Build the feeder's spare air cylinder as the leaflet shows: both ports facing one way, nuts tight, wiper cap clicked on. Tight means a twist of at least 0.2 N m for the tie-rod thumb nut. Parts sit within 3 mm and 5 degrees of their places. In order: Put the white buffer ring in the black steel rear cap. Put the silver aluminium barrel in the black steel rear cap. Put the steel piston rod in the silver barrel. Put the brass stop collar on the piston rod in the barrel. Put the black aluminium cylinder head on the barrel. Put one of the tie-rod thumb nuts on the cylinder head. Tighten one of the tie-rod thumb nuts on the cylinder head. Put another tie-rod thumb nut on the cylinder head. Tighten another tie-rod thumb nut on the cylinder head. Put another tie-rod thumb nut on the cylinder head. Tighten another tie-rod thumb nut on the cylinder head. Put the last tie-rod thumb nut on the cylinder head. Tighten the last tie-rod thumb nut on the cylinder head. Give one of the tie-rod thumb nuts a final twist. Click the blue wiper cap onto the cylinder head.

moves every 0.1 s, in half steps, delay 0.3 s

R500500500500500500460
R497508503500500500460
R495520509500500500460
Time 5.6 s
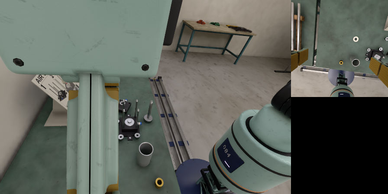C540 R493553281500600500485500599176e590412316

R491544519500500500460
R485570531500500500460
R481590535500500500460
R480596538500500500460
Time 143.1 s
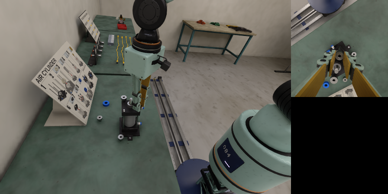C540 R506600356500600500435500424025e573419347

R498500501497580499500
R498500501498582501500
R500500500503582501500
R500500500503580501500
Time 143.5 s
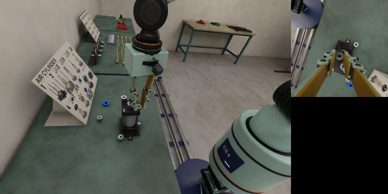C540 R506600356500600500403500474025e573419347

R498500501498580501500
R498500501496582502500
R498500501500582500500
R498500501504582498500
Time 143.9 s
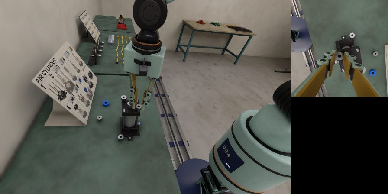C540 R507600356501600501406500534025e573419347

R498500501500580500500
R500500500497580503500
R500500500499582503500
R498500501500582500500
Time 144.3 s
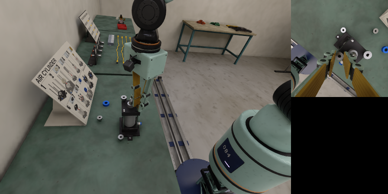C540 R506600356502600501443500582025e573419347

R498500501499580498500
R498500501500580500500
R498500501500582500500
R498500501500582500500
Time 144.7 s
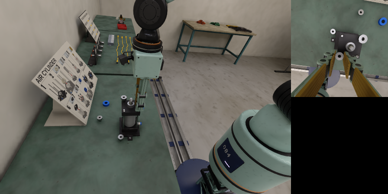C540 R507600356500600500500500600025e573419347

R498500501501580502500
R498500501501580502500
R498500501500582500500
R498500501500582500500
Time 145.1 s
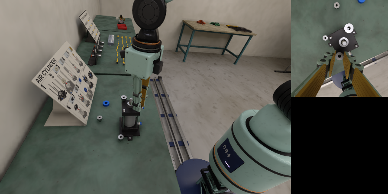C540 R507600356500600499557500582025e573419347

R498500501500580500500
R498500501500580500500
R498500501500582500500
R498500501500582500500
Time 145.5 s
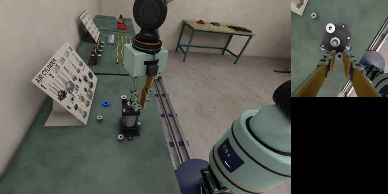C540 R507600356500600500594500534025e573418347

R498500501500580500500
R498500501498580501500
R498500501500582500500
R498500501500582500500
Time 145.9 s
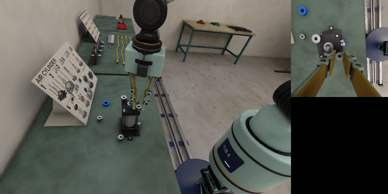C540 R507600356500600500597500474025e573419347

R498500501500576500510
R498500501499550503507
hold
R502500499500502500500
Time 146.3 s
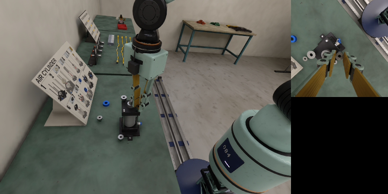C540 R506600356500600500565500424025e573419347

R502500499500496500500
R500500500500470500500
R500500500500438500500
R500500500500422500500
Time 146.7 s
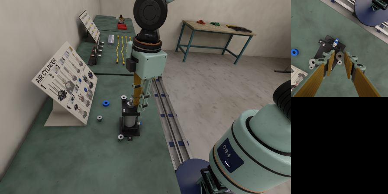C540 R506600356500600500552500415032e573418347

R500500500500418500500
R500500500500418500500
R500500500500420500500
R500500500500420500500
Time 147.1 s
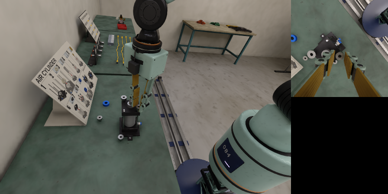C540 R506600356500600500585500447032e573418347

R500500500500420500500
R500500500500420500500
R500500500500420500500
R500500500500420500500
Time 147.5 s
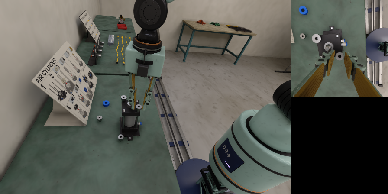C540 R506600356500600500600500505032e573418347

R500500500500420500500
R500500500500420500500
R500500500500420500500
R500500500500420500500
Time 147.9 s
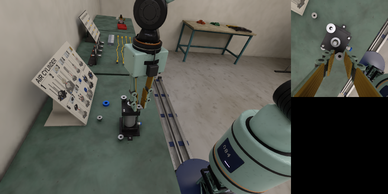C540 R506600356500600499574500567032e573418347

R500498500500420500500
R500500500500420500500
R500502500500420500500
R500500500500420500500
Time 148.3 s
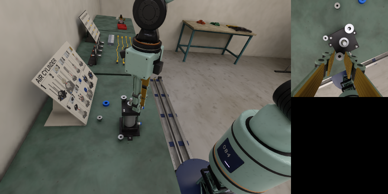C540 R507600356500600499530501595032e573419347

R500500500500420500500
R500500500500420500500
R500500500500418500500
R500500500501420502500
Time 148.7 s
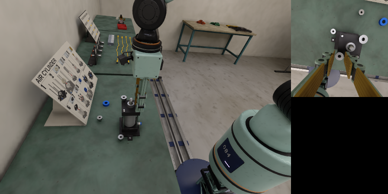C540 R506600356500600499463501593032e573419347

R500500500501420502500
R500500500500420500500
R500500500500420500500
R500500500500420500500
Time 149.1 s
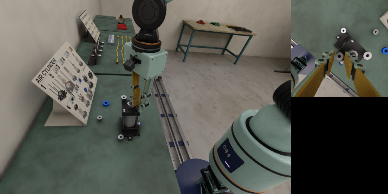C540 R506600356500600500420500561032e573419347

R500498500500420500500
R498500501500420500500
R500500500500420500500
R500500500500420500500
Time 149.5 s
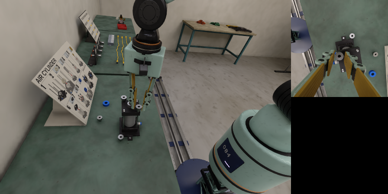C540 R507600356500600500400500504032e573419347

R500500500500420500500
R500500500500420500500
R500500500500420500500
R500500500500422500484
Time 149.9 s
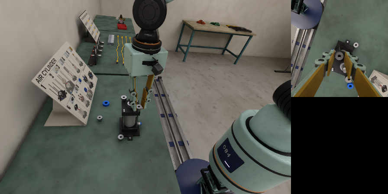C540 R506600356500600500416500446032e573419347

R500500500500448500500
R500500500500480500500
hold
R500500500500500500500
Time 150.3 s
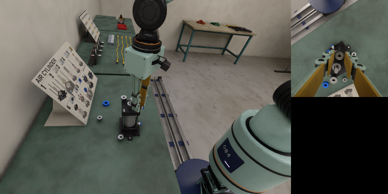C540 R506600356500600500462500408025e573419347

hold
hold
R500500500500536500500
R500500500500570500500
R500500500500582500500
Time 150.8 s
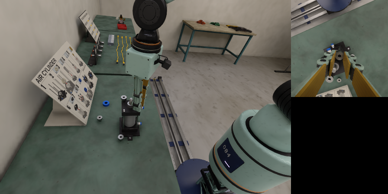C540 R506600356500600500463500407025e573419347

R500500500500582500500
R500500500500582500500
R500500500500582500500
R500500500500582500500
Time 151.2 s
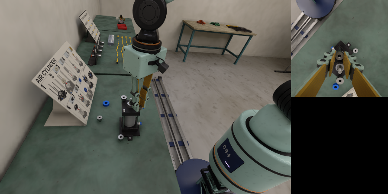C540 R506600356500600500414500448025e573419347

R500500500500582500500
R499500498500582500500
R499500498500582500500
R499500498500582500500
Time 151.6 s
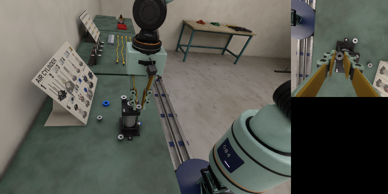C540 R507600356500600500400500500025e573419347

R498500501500582500500
R498500501500582500500
R497500499500582500500
R497500499500582500500
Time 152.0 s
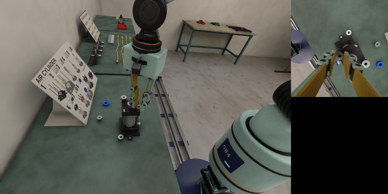C540 R507600356500600500419500558025e573419347

R497500499500582500500
R498500501500582500500
R498500501501582502500
R498500501501582502500
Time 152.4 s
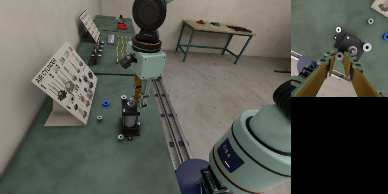C540 R507600356501600500475500597025e573419347

R498500501500582500500
R498500501500582500500
R498500501500582500500
R498500501501582502500
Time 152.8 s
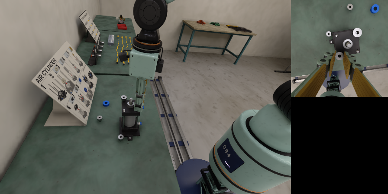C540 R507600356500600500529500596025e573419347

R498500501500582500500
R498500501500582500500
R498500501500580500500
R498500501500572500500
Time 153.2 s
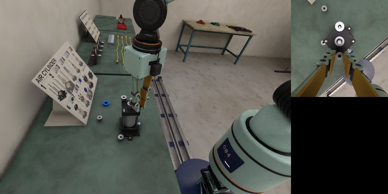C540 R507600356500600500580500560025e573419347

R498500501500562500500
R498500501500556500500
R498500501500556500500
R498500501500556500500
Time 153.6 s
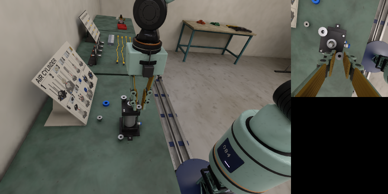C540 R507600356500600499599500511025e573419347

R498500501500556500500
R498500501501556502500
R498500501501556502500
R498500501500556500500
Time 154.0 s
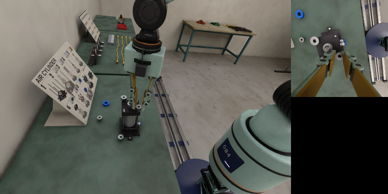C540 R507600356500600499595500470025e573419347

R498500501500558500500
R498500501500554500500
R498500501501548502500
R498500501500538500500
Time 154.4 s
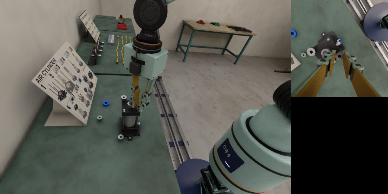C540 R507600356500600500575500434025e573419347

R498498501500526500500
R498498501500512500500
hold
hold
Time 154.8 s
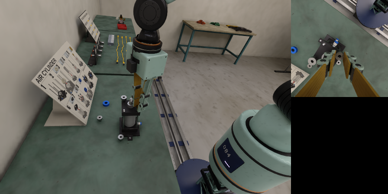C540 R507600356500600500553500415024e573419347

R498498501501516502500
R498498501501530502500
R498498501500524500500
hold
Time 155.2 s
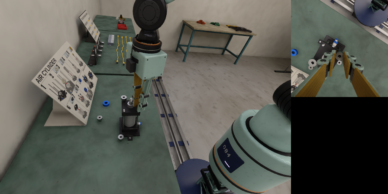C540 R507600356500600500549500413024e573419347

hold
R500500500501502502510
R500500500501502502508
hold
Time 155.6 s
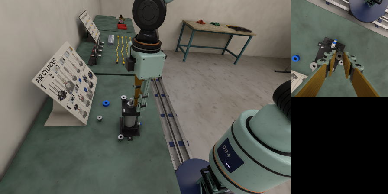C540 R506600356500600500540500408024e573419347

hold
hold
hold
R500484500
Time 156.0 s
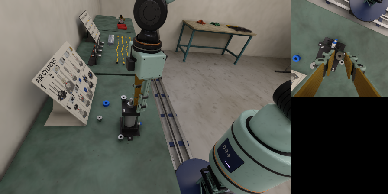C540 R506600356499600500539500408033e573419347

R500466500500498500500
R493450494500486500500
R483452486500472500500
R463478471501452497500
R449506460501434497511
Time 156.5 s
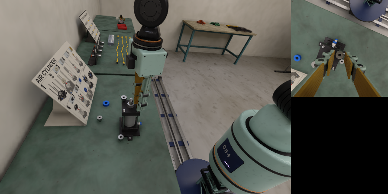C540 R506595356499600500541500409033e578416346

R443534456499424498500
R451544459498422501500
R458556466499422503500
R469570475499424503500
